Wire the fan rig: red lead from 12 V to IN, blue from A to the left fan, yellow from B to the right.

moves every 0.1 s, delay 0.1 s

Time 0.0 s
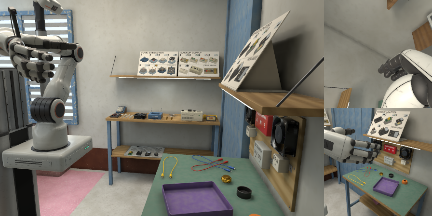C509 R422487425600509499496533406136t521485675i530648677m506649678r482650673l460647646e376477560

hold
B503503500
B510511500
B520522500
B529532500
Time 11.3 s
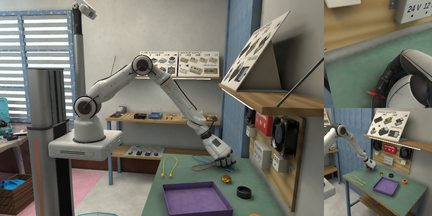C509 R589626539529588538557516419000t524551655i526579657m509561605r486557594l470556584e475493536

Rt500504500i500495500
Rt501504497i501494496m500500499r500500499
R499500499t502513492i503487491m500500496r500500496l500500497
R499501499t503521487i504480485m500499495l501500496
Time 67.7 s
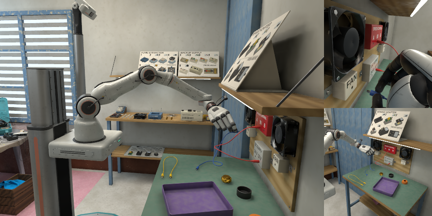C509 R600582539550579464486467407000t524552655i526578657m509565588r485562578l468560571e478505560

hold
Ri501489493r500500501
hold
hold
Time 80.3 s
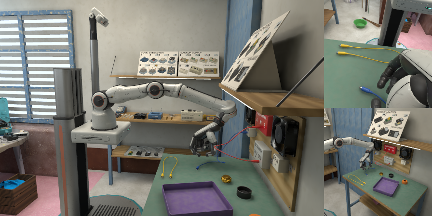C509 R555613525496591460411515543012t524543655i525590657m509562605r486557594l469555585e492528567

hold
R499499500
hold
hold
R496501499
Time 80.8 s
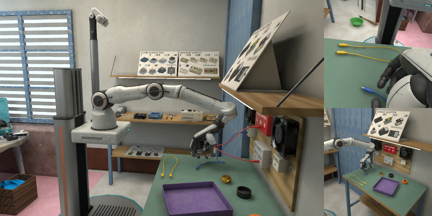C509 R555614524496592460411516544012t524543655i525590657m509562605r486557594l469555585e492528567

R492504497
R489506495
R488509496
R488511496500498500500
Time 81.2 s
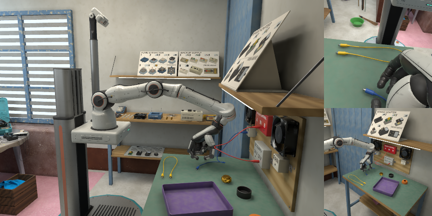C509 R551616523496591460411516544012t524543655i525590657m509562605r486557594l469555585e491523566

R489513496
R493513498
R496512499
R498509500
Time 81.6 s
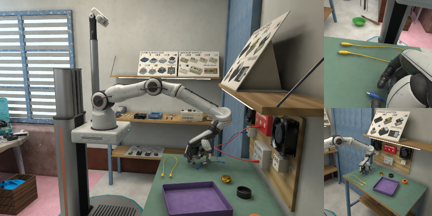C509 R548622522497591460411516542012t524543655i525590657m509562605r486557594l469555585e490522565

R499506500
R499504500
R499505500
hold
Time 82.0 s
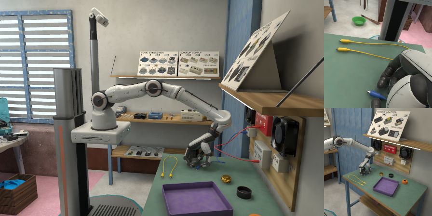C509 R548626521497591460411516542012t524543655i525590657m509562605r486557594l469555585e491524565

hold
Rt501503499i500497500
R499500500500499499500t501505499i500495500
Rt500505500
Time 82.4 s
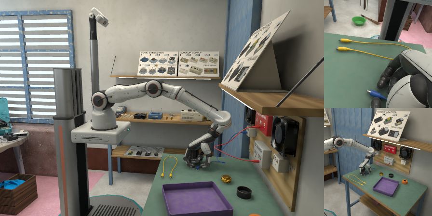C509 R548626521497592460410516542008t524546654i525588656m509562605r486557594l469555585e491524565

R499500500500500500500t500503500i500496500
Rt500502500i500495500
Rt500502500
Rt500503500i500496500
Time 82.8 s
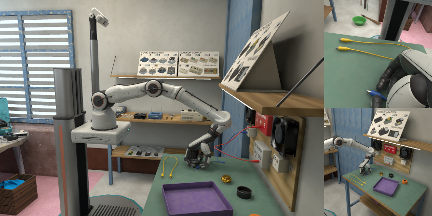C509 R548626522497592460410515542002t524549654i526583656m509562605r486557594l469555585e491524565

Rt500503500i501495500
Rt500504500
Rt500504500i501495500
Rt500499500i500499500
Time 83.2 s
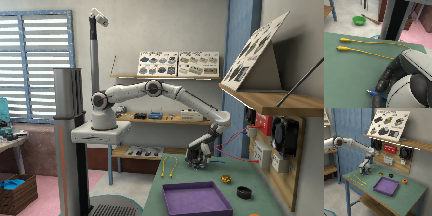C509 R548626521497592460410515542000t524553655i526579657m509562605r486557594l469555585e491524565

Rt501507496i501492495m500500498r500500498l501500498
R499500500t502514492i502486491m500499495r500500496l501500496
R499501500t502513493i502488492r500500496
Rt502515493i503486493m500500495r500500496l501501496
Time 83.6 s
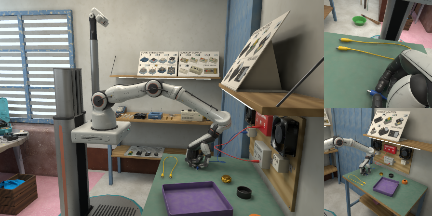C509 R548626521497592460410515542000t525552654i526578656m509561601r486557590l470556581e491524565

Rt502514493i503487493m500500495r500500496l501501496
R499501500t502516492i503485492r500501496
Rt501514493i501487493m500500496r500501496l500501497
R499500500t502516492i502485492m500500496r500501496l500501497
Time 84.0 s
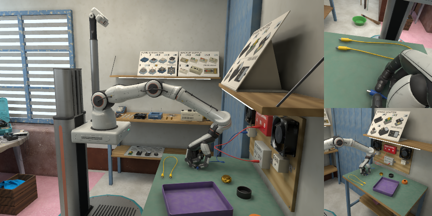C509 R548626521497592460410515542000t524552655i527577656m509561596r486558585l470557577e491524565

Rt503517491i503484491m500500496r500501496l500501497
Rt503518491i502484490m500501497l500501497
Ri499483489m500502498r499502498l500501498
Rt503519490
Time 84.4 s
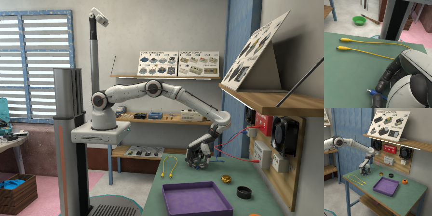C509 R548626521497592460410515542000t524553654i526577657m509562591r486559581l469558574e491524565

Rr499502499
Rt504520490i504482489
R499497500
R499494500t504521489i504481488m500501499
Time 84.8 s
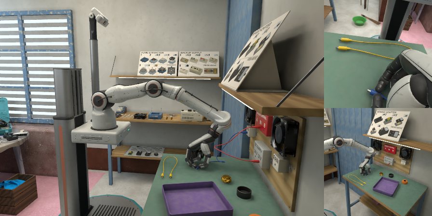C509 R548626522497592460410515542000t524553655i526577657m509563591r486560581l469559573e491524565

R499488500t503520489i504482488r500501499
R499484500t503515492i503486491m500501498r500501498l500501499
R499481500t502511495i502490494m500501497r500501497l500501498
R499480500t502510495m500500498r500501498
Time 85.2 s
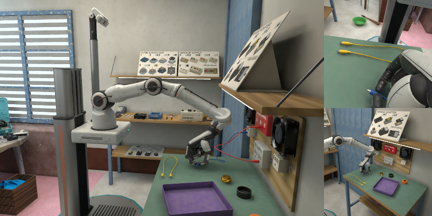C509 R548620521497592460410516542000t524553655i526577657m509564589r486561579l469560572e490520566

R499482500
R499486500m500500501l501500501
R499493500t502511495m500500501r499500501
R499497500t502510495
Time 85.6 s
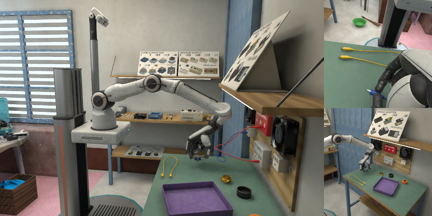C509 R548614521497592460410516542000t524553655i527577657m509564588r486561579l469560572e489517566

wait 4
R499499501
hold
hold
hold
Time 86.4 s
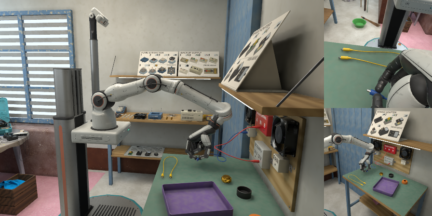C509 R548614522497592460410515542000t524553655i527577657m509564588r485561580l469560572e489517566

R500492499499496501500
R501484498497491503500
R502476499495487505500t502511495
R502473498494484507500t502514493i502487492
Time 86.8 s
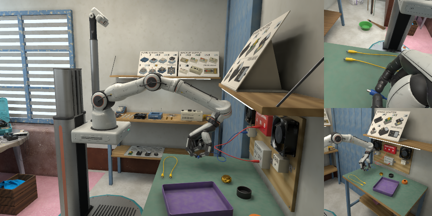C509 R549608521499590456405513530000t524553655i527577657m509564589r485561580l469560572e488514569

R503469496492482509500t503516492i503485491
R504467496491480511500t503518490i503483489
R505466496490480512500t503520489i502481487
R506467496489481512500t504523487i498480486
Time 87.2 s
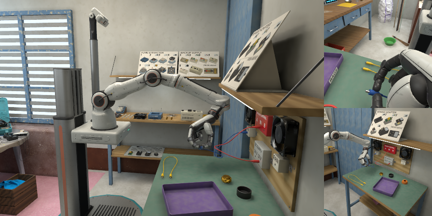C509 R551594518500584447400500500000t524553655i530577657m509564589r485561580l469560572e488509575

R507467496489481513500
R508467496489481513500
R511468496489481513500
R512469495489481513500
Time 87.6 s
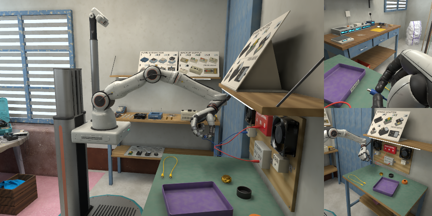C509 R555579516503576436406480472000t524553654i526577657m509564589r485561580l469560572e486504581

R514470494489481514500
R515471494489481514500
R518475495490481514500
R520478494491481513500
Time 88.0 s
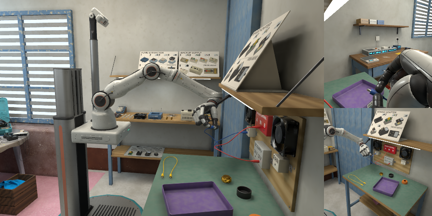C509 R563567513508568427425456451000t524553654i526577657m509564589r485561580l469560572e484500585

R523483494491480512500
R526487494491480511500
R529492492492479510500
R531496489492477509500
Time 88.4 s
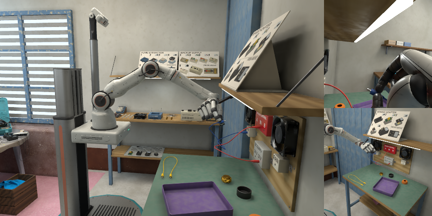C509 R575561510519562424451438438000t524553654i526577657m509564589r485561580l469560572e483497586

R531499487491477507500
R530500488491478505500
R526500488493481504500
R520500489494484503500
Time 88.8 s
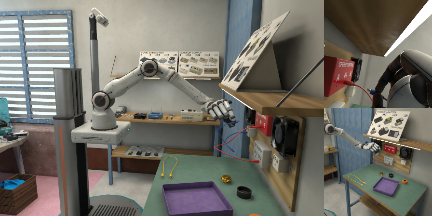C509 R589560504536555425479427436000t524553654i526577657m509564589r485561580l469560572e482496583

R514500492496487502500
R510501493498491501500
R505500496499495500500
Rt505520489i504481488r500500499
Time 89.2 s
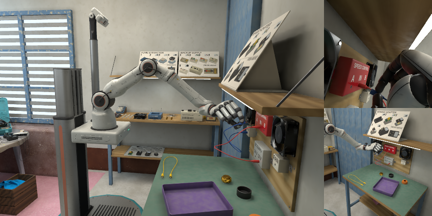C509 R595561502545553428490423437000t524553654i526577657m509564589r485561580l469560572e481495580

Rt505518490i504483489
Rt504514493i503487492m500500499r500501498l500500499
Rt504510495i502491494
Rt503510495r500501499
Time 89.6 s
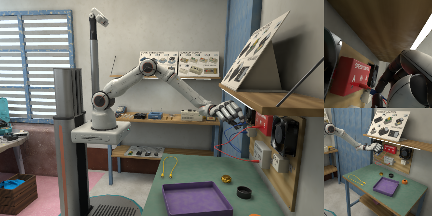C509 R595561502545553428490423437000t525553655i527577657m509564588r485562578l468560571e481495580

hold
hold
hold
hold
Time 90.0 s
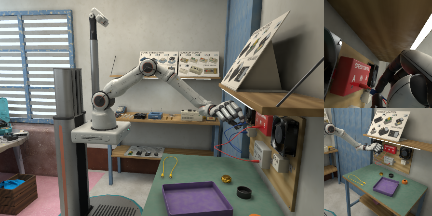C509 R595561502545553428490423436000t525553654i526578657m509564588r486562578l468560571e481495580

hold
R501500499m500500501r500500501l501500501
R504500497
R507501496500499501500
R508501496500498502500
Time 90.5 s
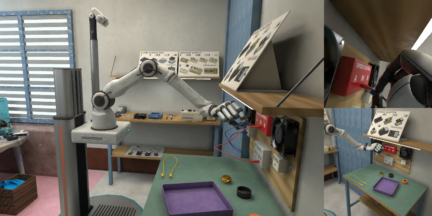C509 R597561501545554429491423436000t525553654i526578657m509564588r486562579l468560572e482497579

R508500496500498502500
R509499496500498502500
R509499497501498502500
R508499499
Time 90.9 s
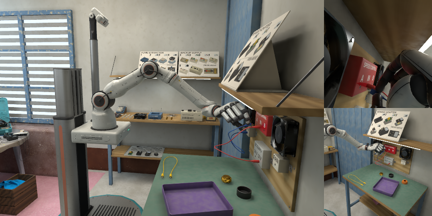C509 R602562499545556430495424436000t525553654i526578657m509564588r486562579l468560572e483499578

R506499499500499500500t503512494i502488493
R505499499i502489494
R505499499t503510495i502490495
R503499500
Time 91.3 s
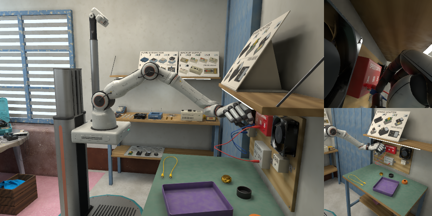C509 R605562498545556431496424436000t525553654i526578657m509564588r486562579l468560572e484501578

R502499500
Rt502511495i502489494
R501497501
R500496503t503514494i503487493
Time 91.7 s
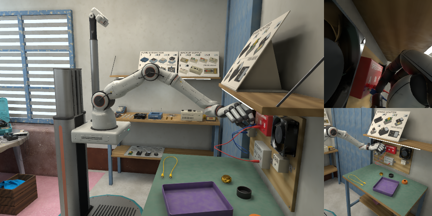C509 R605562498545556431496424436000t524553654i526578657m509564588r486562579l468560572e484502578

R500495504t503516492i503485491
R500495504t504518491i503483490
R500495505t504519489i503481487
R500495505t506522488i505479486
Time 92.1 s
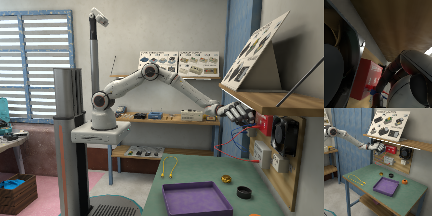C509 R605561499545556430495424436000t524554655i527578657m509564589r486562579l468560572e484501578

R501495506
R501495506
R500496503
R500498501
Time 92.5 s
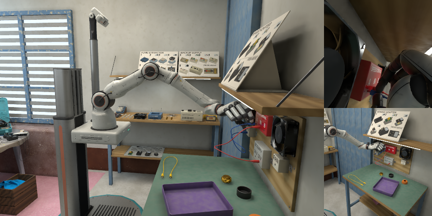C509 R605560500545556430496424436000t524554655i526578657m509564588r486562579l468560572e484501578

R500499500
hold
hold
hold
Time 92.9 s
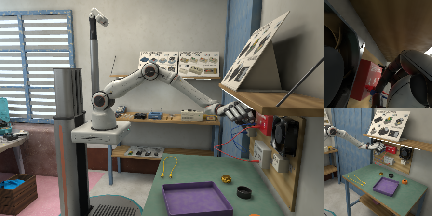C509 R605561500545556431496424436000t524554655i526578657m509564588r486562579l468560572e484501578

hold
hold
R501497503
R501496504
R501495505
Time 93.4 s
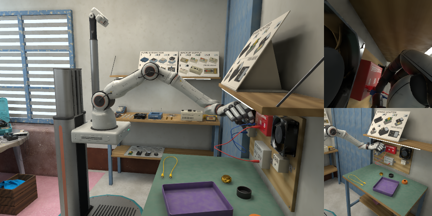C509 R605561500545556430495424436000t524554655i526578657m509564589r486562579l468560572e484501578

R501495506
hold
hold
R501497502
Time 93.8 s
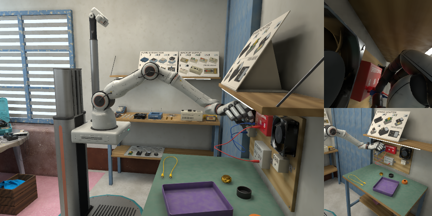C509 R605560500545556430495424436000t524554655i526578658m509564589r486562579l468560572e484500579

R501498501
R501499501
hold
hold
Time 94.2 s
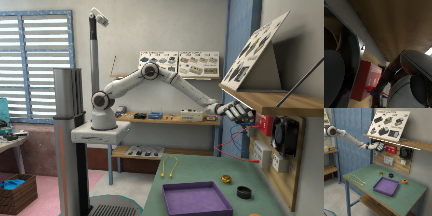C509 R605560500545556430495424436000t524554655i526578658m509564589r486562579l468560572e484501579

hold
R502498502500500499500
R504498503499501498500
R505498503499502497500
R505498502499502497500
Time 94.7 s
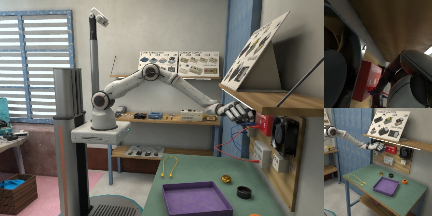C509 R606560500545554429492424436000t524554655i526578658m509564589r486562579l468560572e485503579

R505499502499501497500
R506498502500501498500
R507497502500500499500
R508497502
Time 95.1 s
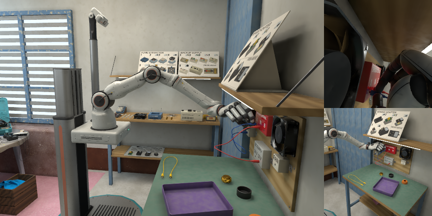C509 R607560500545553428488424436000t524554655i526579658m509564589r486562579l468560572e487506579

hold
hold
R504498502
hold
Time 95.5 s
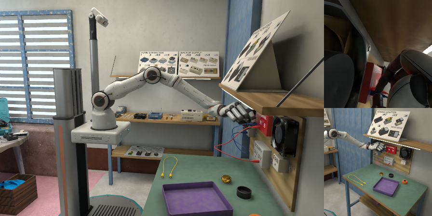C509 R607560500545553428488424436000t523554655i526579658m509564589r486562579l468560572e487506579

hold
R502498502
R500498502
R499498502
R498498503
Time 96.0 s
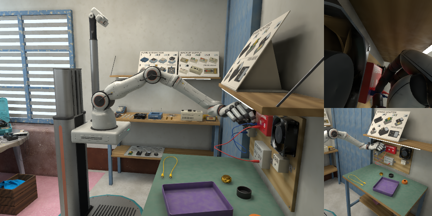C509 R607560500545553428489424436000t524554655i526579658m509564589r486562579l468560572e487505579

R498498503
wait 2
Rt505520489
Rt502510495i502489494
R499498502t500499500i500500501
